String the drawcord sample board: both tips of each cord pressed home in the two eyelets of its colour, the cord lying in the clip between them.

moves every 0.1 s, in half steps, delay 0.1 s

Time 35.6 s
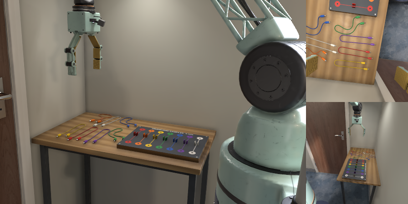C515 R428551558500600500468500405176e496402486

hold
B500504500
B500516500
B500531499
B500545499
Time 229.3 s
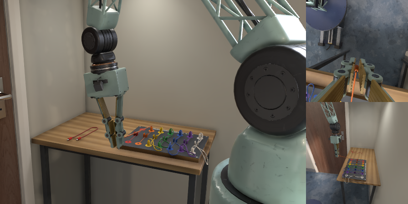C515 R470599488517598495406517530009e486405459

R499566497
R500554504
R502540510
R506516516
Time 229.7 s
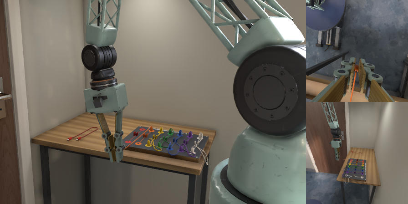C515 R470610488517598494406518530009e479415466

R511496520502502501500
R522474525502510501500
R536458527504522500500
R555444525504536500500
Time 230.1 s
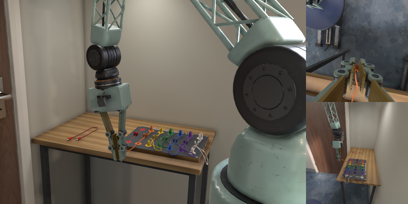C515 R472611492516599495407517533009e482415469

R566432523505546498500
R575428523506554496500
R575432523507558494500
R567454522507562494500
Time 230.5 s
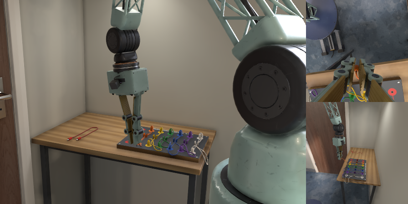C515 R487596498513599494425514565009e498404467

R553484519506568492500
R532520521506572492500
R513544525507574490500
R486546540509566491500
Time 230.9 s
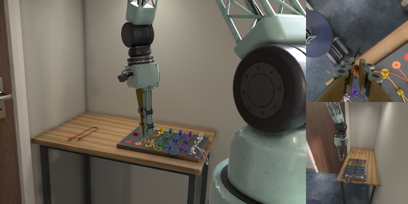C515 R497594502513599491466513593009e508400468

R464532556510552492500
R453516569510536493500
R453510580509526495500
R466506581506516496500
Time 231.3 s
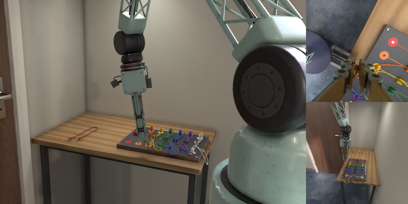C515 R490600514517598491501509600009e502410476

R481506575505508498500
R497506560
R503504541504500502500
R504502521504500502500
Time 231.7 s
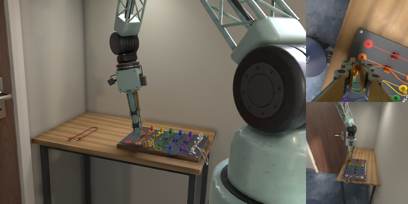C515 R486601528518598491507508599009e500417482

hold
hold
hold
R487512501501500498500
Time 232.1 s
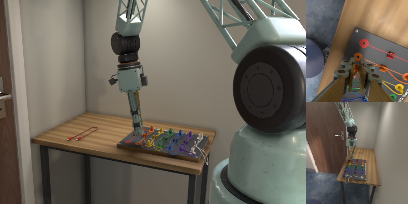C515 R487601530517598492507506600009e501417483

R476526500
R478530501499500497500
R489522500
R498514499
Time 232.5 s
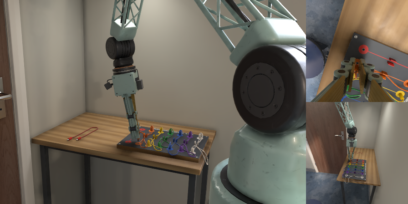C515 R483605530519598492507507600009e497421485

R501510498
R503506499
R503506499
R502506501
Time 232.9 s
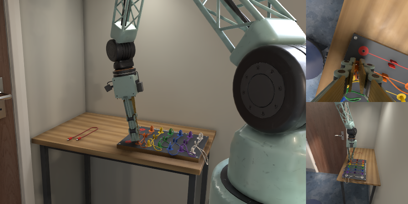C515 R483608530518598492507507600009e496422486

R500510500
R499514497498500504500
R501518498501500507500
R501518498500502509500
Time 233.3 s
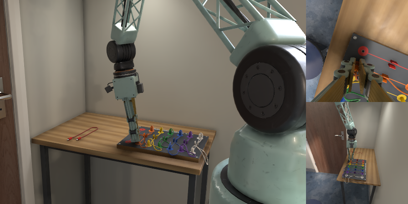C515 R484609530518598492507507600009e496423486

R501516498500500509500
R500512500
hold
R500510500499502502500
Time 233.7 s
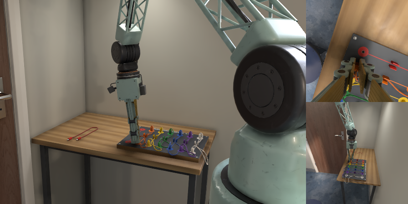C515 R484610530513599493507506600009e499422487

hold
hold
R499504497
R499502497500500500511
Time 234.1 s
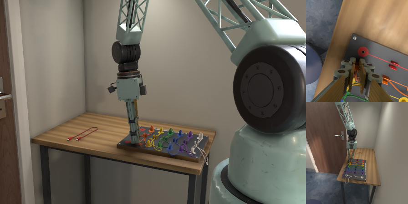C515 R484610530513599493508506600009e499422487

R499500497
hold
R500500500
R500500500499500502500
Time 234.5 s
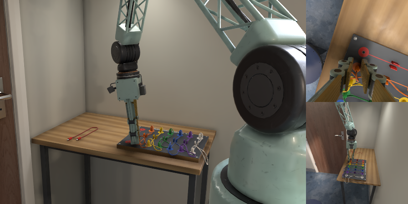C515 R483610530513599493508506600021e499422487

R496494500
R488484501500498500500
R473468506502490501500
R459458512502482501500
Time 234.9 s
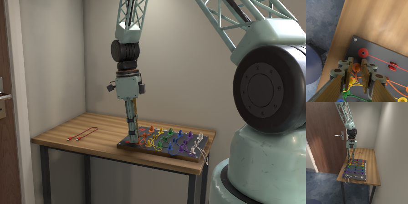C515 R482608530513599493506506600020e499421486

R442454522504468502500
R425462530503454503500
R417476533503444503500
R415490538503438503500
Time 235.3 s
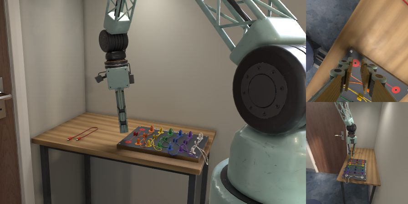C515 R469600535512599498480504598021e495418481

R412504539502434505500
R412512539501432507500
R412514539503434508500
R411516537503434508500
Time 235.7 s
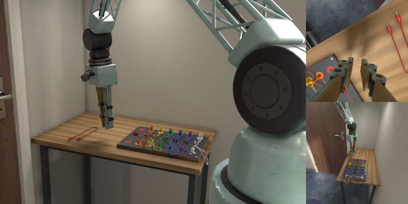C515 R451600543509600503438504578021e486422480

R412516535501438507500
R416518535499444506500
R430524530499458506500
R441526524501470507500
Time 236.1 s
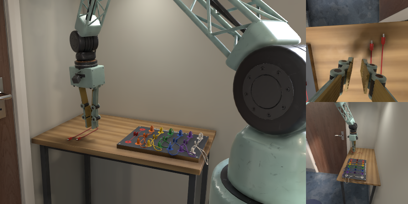C515 R436603549506600505413503549021e478431482

R462522516502486505500
R478516510
R491510505503500503500
hold
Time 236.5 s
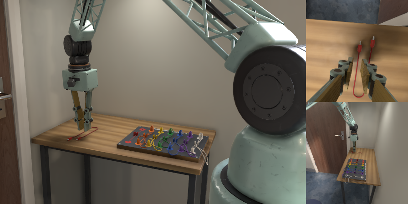C515 R426608553503600505407501537021e474438484

R500500500
hold
R501500498503500499497
R498500490511502494500
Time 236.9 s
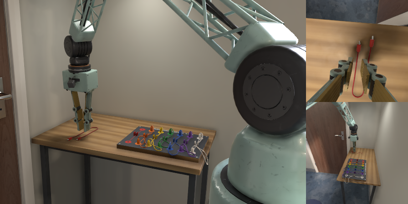C515 R426608553502600506407500536021e474437484

R494502480524502491500
R488502473532502488500
R488504473532502488500
R487510475530502487500
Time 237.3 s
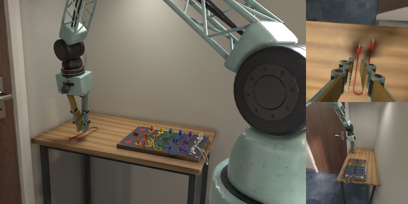C515 R425608549508597521407499538017e469434477

R489516475531502485500
R488516477528502486500
R490520484519502491500
R494522493
